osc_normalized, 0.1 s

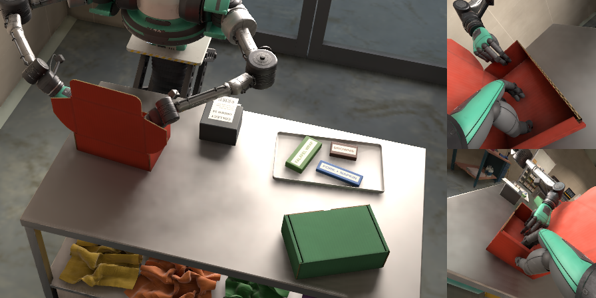R 504 -104 51, 2 21 -98, 5 98 21, 4, tips 16 41 124, 24 60 126, 7 60 125, -10 43 57, -22 42 52. L 527 72 18, 1 0 -100, 5 100 0, 52, tips 15 -14 124, 23 -81 125, 7 -81 126, -10 -41 66, -21 -39 60. Base. Camera 1796 601 1474, -67 -14 -73, -25 97 5

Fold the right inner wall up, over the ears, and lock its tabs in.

[-0.003, 0.020, 0.000, -0.003, -0.002, 0.025, 1.00, 0.000, 0.000, 0.000, 0.000, 0.000, 0.000, 0.000, 0.000, 0.000, 0.000, 0.000, 0.000, 0.000, 0.000, 0.000, -0.020, 0.020, 0.000, -0.004, -0.004, 0.025, -0.08, 0.000, 0.000, 0.000, 0.000, 0.000, 0.000, 0.000, 0.000, 0.000, 0.000, 0.000, 0.000, 0.000, 0.000, 0.000, 0.000, 0.000, 0.000]
